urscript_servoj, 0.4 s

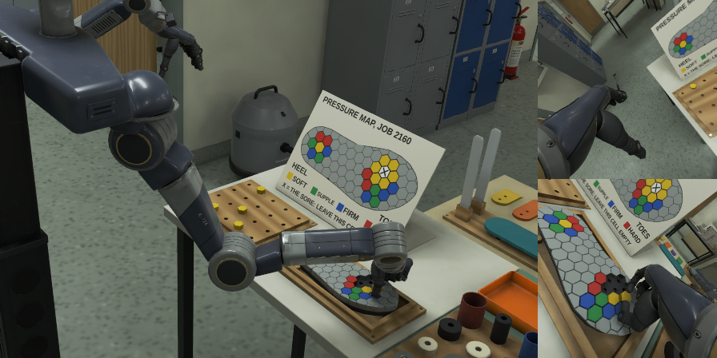R joints 50 39 -10 59 42 -85 -67, 511 -463 886, 1 4 -100, 89 46 2, 8, tips 18 30 107, 19 62 109, 7 45 63, -10 42 56, -22 42 51. L joints 58 78 -55 112 63 -100 40, 473 250 1171, 0 0 -100, -100 0 0, 96, tips 15 12 123, 21 -106 124, 4 -106 125, -13 -107 122, -28 -104 102. Torso joints 654. Base. Camera -508 -1211 1846, 58 65 -49, 76 -64 6
servoj([0.8655, 0.6852, -0.1716, 1.0358, 0.7406, -1.4797, -1.1742]) # right
rq_move(233) # right
set_thumb([0.018, 0.030, 0.107]) # right
set_index([0.019, 0.062, 0.109]) # right
set_middle([0.007, 0.045, 0.063]) # right
set_ring([-0.010, 0.042, 0.056]) # right
set_little([-0.022, 0.042, 0.051]) # right
servoj([1.0141, 1.3661, -0.9672, 1.9606, 1.1047, -1.7390, 0.6908]) # left
rq_move(0) # left
set_thumb([0.015, 0.012, 0.123]) # left
set_index([0.021, -0.106, 0.124]) # left
set_middle([0.004, -0.106, 0.125]) # left
set_ring([-0.013, -0.107, 0.122]) # left
set_little([-0.028, -0.104, 0.102]) # left
set_torso([0.654])
set_base([0.000, 0.000, 0.0000])

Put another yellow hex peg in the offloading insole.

servoj([0.8645, 0.6851, -0.1713, 1.0231, 0.7406, -1.4689, -1.1823]) # right
rq_move(255) # right
set_thumb([0.018, 0.042, 0.101]) # right
set_index([0.020, 0.048, 0.101]) # right
servoj([1.0121, 1.3665, -0.9684, 1.9584, 1.1037, -1.7385, 0.6910]) # left
set_base([0.000, 0.000, 0.0002])
